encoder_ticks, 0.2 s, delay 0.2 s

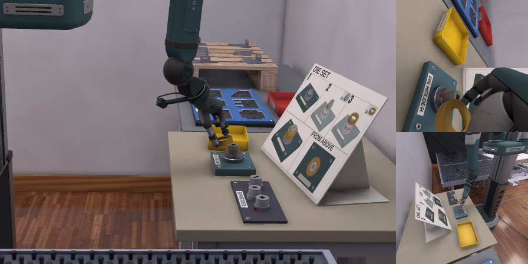R joints -30 76 109 -49 -38, 479 229 98, 37 -22 -91, 51 86 0, 34, tips 15 14 124, 16 81 126, 6 45 63. Torso joints 942. Camera 252 -1343 600, 10 95 -29, 99 -9 4
1710,2917,3289,1486,1618,34,15,14,124,16,81,126,6,45,63,942

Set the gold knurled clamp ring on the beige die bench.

1757,2978,3360,1359,1615,19,16,28,122,16,68,124,6,45,63,942
